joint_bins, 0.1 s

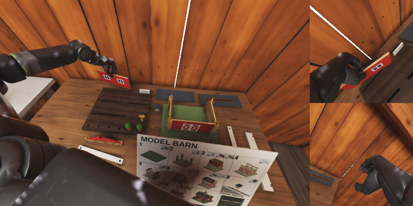R joints 77 93 -37 122 -94 60 -155, 408 -369 1291, 49 9 -86, 85 15 50, 40, tips 15 20 124, 21 74 125, 4 74 125, -12 75 122, -27 77 109. L joints 102 78 -113 90 84 -43 15, 495 483 974, -1 0 -100, -100 2 1, 1, tips 17 -41 124, 22 -57 123, 5 -56 121, -10 -40 66, -22 -39 60. Torso joints 342. Base. Head 22 51. Camera 66 29 1427, 57 24 -79, 38 -93 0

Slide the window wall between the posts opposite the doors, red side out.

128 128 128 128 128 128 128 106 128 128 128 128 128 128 128 128 128 128 128 128 128 128 128 128 129 134 124 149 119 93 0 128 128 128 128 128 128 128 128 128 128 128 128 128 128 128 128 128 128 128 128 128
